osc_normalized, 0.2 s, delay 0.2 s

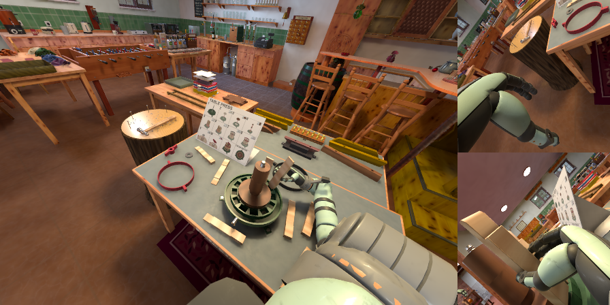R 308 -483 156, 21 96 17, 97 -23 9, 25, tips 13 18 104, 20 55 105, 5 56 105. L 501 322 222, 0 0 -100, -87 49 0, 66, tips 13 0 104, 20 -78 106, 5 -79 105. Base. Head -36 36. Camera 114 -40 625, 58 -48 -65, -58 -81 7

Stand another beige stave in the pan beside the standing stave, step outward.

[0.011, 0.006, 0.002, 0.000, 0.000, 0.000, 0.76, 0.000, 0.000, 0.000, 0.000, 0.000, 0.000, 0.000, 0.000, 0.000, 0.000, 0.000, 0.000, 0.000, 0.000, 0.000, -0.65, 0.000, 0.000, 0.000, 0.000, 0.000, 0.000, 0.000, 0.000, 0.000, 0.000, 0.000, 0.000, 0.000, 0.000]
